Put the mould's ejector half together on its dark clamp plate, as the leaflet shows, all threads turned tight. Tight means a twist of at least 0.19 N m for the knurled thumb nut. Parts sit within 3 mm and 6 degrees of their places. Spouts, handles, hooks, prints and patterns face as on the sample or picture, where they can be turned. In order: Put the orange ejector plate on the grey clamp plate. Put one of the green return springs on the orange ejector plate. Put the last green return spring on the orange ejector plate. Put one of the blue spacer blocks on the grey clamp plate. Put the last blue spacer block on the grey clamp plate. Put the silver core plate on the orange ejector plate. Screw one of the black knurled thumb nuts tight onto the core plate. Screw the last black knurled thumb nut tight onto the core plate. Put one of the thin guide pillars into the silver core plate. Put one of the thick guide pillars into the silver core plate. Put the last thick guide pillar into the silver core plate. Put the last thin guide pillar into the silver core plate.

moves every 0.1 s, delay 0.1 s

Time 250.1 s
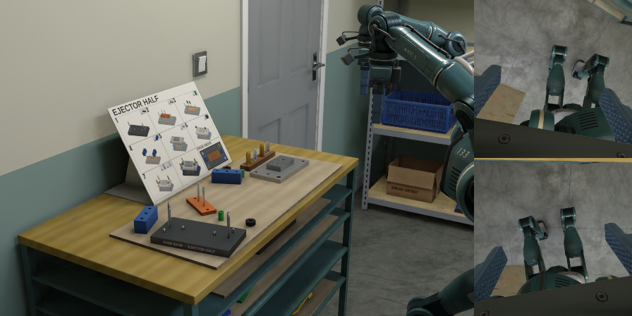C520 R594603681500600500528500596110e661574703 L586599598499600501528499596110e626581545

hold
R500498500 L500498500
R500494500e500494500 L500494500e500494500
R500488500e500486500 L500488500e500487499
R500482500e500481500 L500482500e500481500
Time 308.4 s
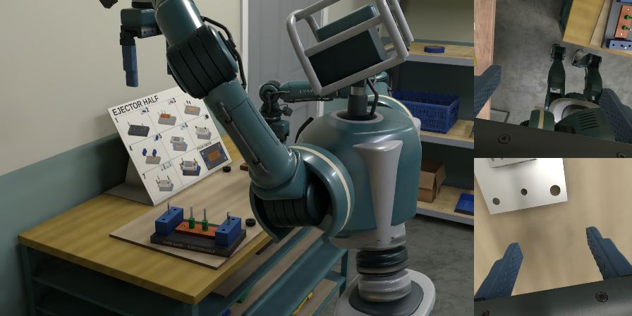C520 R524659678500600499587499452072e594594654 L461558515500600501550499587110e487540455

R513504544501502500500
R512505539501502500500
R510505533500502500500
R506505523500502500500
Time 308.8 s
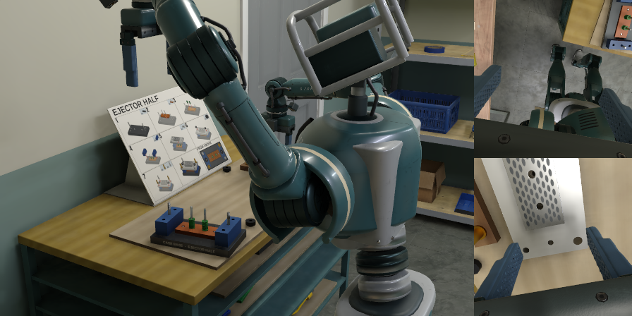C520 R530660697501600499586499449072e590595654 L461558515500600501550499587110e487540455

R503505514
R502503506
hold
hold
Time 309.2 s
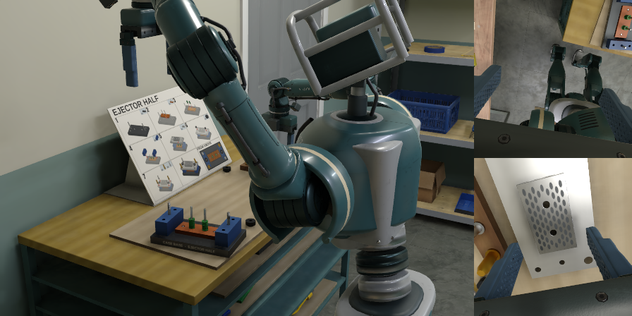C520 R532662704501600499585499448072e587596655 L461558515500600501550499587110e487540455

hold
R501504503500500500497
R503509506500500500496
R504516507
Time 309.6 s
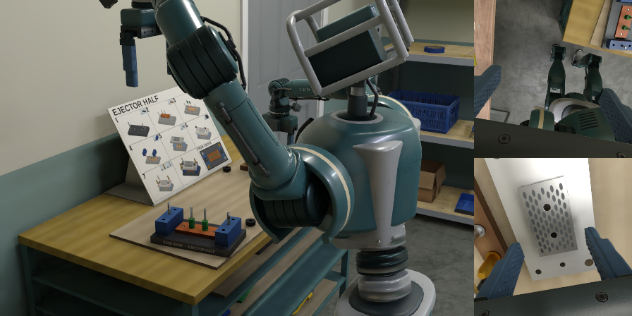C520 R533663705501600499585499448068e586596655 L461558515500600501550499587110e487540455

R504520507
R502520505
R501518502
R500513500
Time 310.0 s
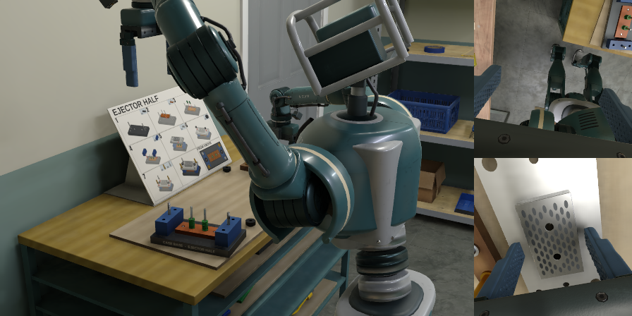C520 R534671708501600499585499448068e584599655 L461558515500600501550499587110e487540455

R500508500
hold
R500501500
R500500500500500500466
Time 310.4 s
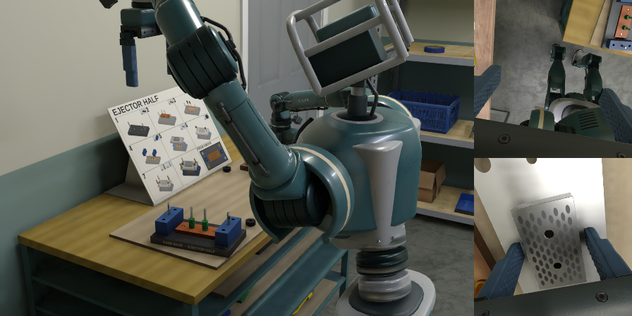C520 R534674708501600500585499448068e584601655 L461558515500600501550499587110e487540455

hold
hold
hold
hold
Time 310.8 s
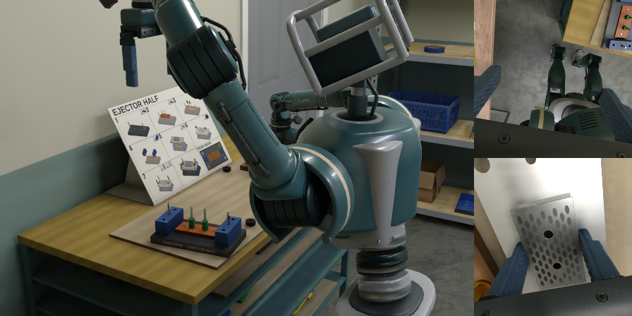C520 R534674708501600499585499448054e584601655 L461558515500600501550499587110e487540455

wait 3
R499492499
R498484496501498500500
R494471490501495500500e508487499
R491464483500491501500e510484498
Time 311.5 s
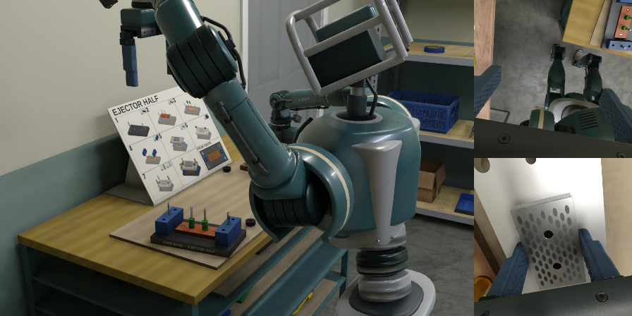C520 R534672707502600500586499449054e585600655 L461558516500600501550500587110e487540455

R488461477500487501500
R487467472500483500500
R483474466500482500500
R481478461500482500500
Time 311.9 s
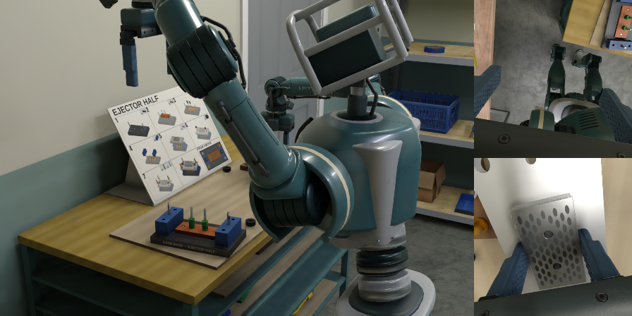C520 R529659696501600500595499469054e589595654 L461558516500600501550500587110e487540455

R478479457500482501500
R478481455500482501500
R477483452500482500500e495490499
R476484451500483500500
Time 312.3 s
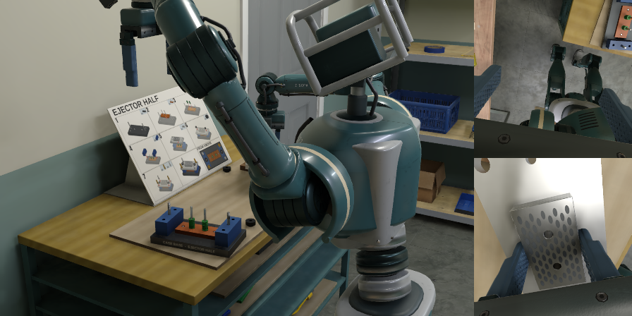C520 R520653678501600500600499496054e591593654 L461558516500600501550500587110e487540455

R475486450500483500500
R476487450500484500500
R477489451500484500500
R476489451499484500500e475487497
